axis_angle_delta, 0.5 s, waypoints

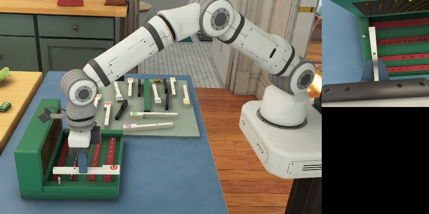R 703 234 966, -1 0 -100, -9 -100 0, 11. Camera 647 1046 1571, -15 -87 -47, -99 14 5

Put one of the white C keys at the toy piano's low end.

position: 1.2 -0.1 -1.0; rotation: 0.47 -0.67 -0.57 0.3; gripper: 0.0
